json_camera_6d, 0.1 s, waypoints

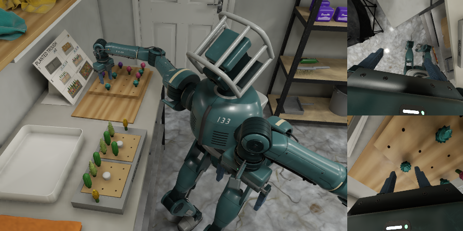R -386 -206 1520, -2 75 66, 62 -51 60, 50. L 170 198 701, -2 75 66, -70 -48 53, 110. Base. Camera 960, 2 -75 -66
{"right": {"position": [-0.386, -0.206, 1.520], "rotation": [-0.784, -0.424, 0.453, 0.620, -0.509, 0.597], "gripper": 0.050}, "left": {"position": [0.170, 0.198, 0.701], "rotation": [-0.714, 0.451, -0.536, -0.700, -0.481, 0.528], "gripper": 0.110}, "base": [0.000, 0.000, 0.000]}

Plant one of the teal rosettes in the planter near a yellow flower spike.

{"right": {"position": [-0.386, -0.195, 1.530], "rotation": [-0.784, -0.425, 0.453, 0.620, -0.509, 0.597], "gripper": 0.050}, "left": {"position": [0.170, 0.198, 0.702], "rotation": [-0.714, 0.451, -0.536, -0.700, -0.481, 0.528], "gripper": 0.110}, "base": [0.000, 0.000, 0.000]}
